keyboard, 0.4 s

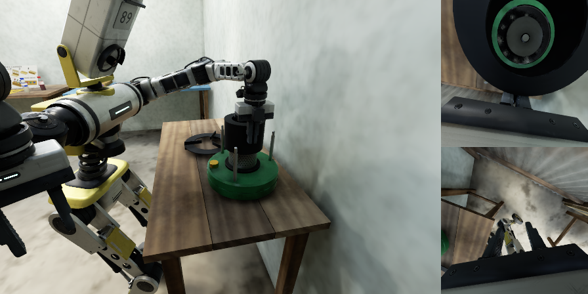R -251 234 197, 0 100 0, -67 0 -74, 45. L 102 276 594, 0 100 0, 98 0 20, 6. Base. Camera 1290, 0 45 89, 100 1 0

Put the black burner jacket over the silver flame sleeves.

L> f59 x6
